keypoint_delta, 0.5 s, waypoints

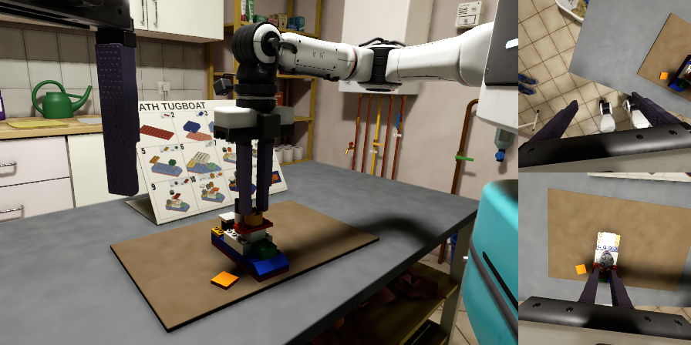R -4 204 540, 0 100 0, 81 0 59, 25. L -135 83 205, 0 100 0, 32 0 95, 128. Base. Camera 318, 1 26 97, 100 -3 0

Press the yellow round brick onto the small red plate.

R501517500518500515478500486 L500500500 B500500500
